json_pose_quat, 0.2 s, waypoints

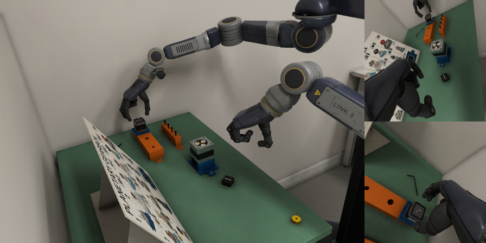R 604 -538 109, 0 0 -100, 100 1 0, 58, tips 15 11 124, 23 83 125, 6 83 125, -10 40 66, -21 39 60. L 437 -56 171, 0 0 -100, -57 82 0, 27, tips 16 -18 107, 16 -76 108, 6 -44 74, -10 -40 66, -22 -39 60. Base. Camera 845 470 607, -34 -81 -47, -90 43 -9
{"right": {"position": [0.604, -0.538, 0.109], "rotation": [0.000, -0.705, -0.709, 0.000], "gripper": 0.058, "thumb": [0.015, 0.011, 0.124], "index": [0.023, 0.083, 0.125], "middle": [0.006, 0.083, 0.125], "ring": [-0.010, 0.040, 0.066], "little": [-0.021, 0.039, 0.060]}, "left": {"position": [0.437, -0.056, 0.171], "rotation": [0.001, 0.301, -0.954, -0.001], "gripper": 0.027, "thumb": [0.016, -0.018, 0.107], "index": [0.016, -0.076, 0.108], "middle": [0.006, -0.044, 0.074], "ring": [-0.010, -0.040, 0.066], "little": [-0.022, -0.039, 0.060]}, "base": [0.000, 0.000, 0.000]}

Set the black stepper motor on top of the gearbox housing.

{"right": {"position": [0.605, -0.537, 0.096], "thumb": [0.015, 0.010, 0.124], "index": [0.023, 0.082, 0.125], "ring": [-0.010, 0.040, 0.067]}, "left": {"little": [-0.021, -0.039, 0.060]}}
